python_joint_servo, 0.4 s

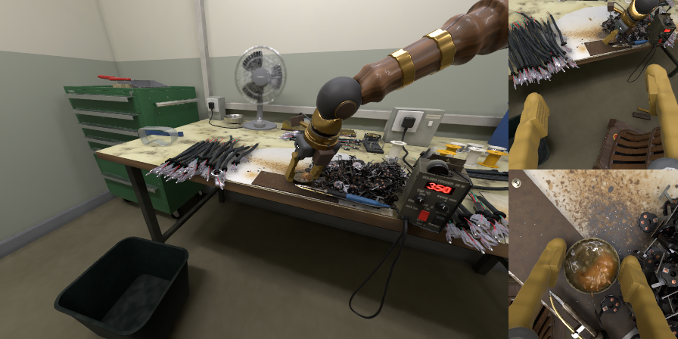R joints 104 55 50 112 59 54 82, 494 -314 785, 39 -8 -92, -21 -98 0, 56. L joints 159 49 20 123 13 -27 116, 430 142 1073, 28 -83 -49, -80 -48 35, 100. Torso joints 331. Camera 172 -36 1004, 82 -35 -45, -39 -92 1
right.servo_j([1.821, 0.964, 0.869, 1.953, 1.029, 0.938, 1.432])
right.gripper.move(0.056)
left.servo_j([2.767, 0.864, 0.349, 2.141, 0.230, -0.475, 2.023])
left.gripper.move(0.100)
torso.move(0.331)

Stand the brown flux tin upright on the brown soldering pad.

right.servo_j([1.851, 0.971, 0.874, 1.967, 1.058, 0.954, 1.415])
right.gripper.move(0.046)
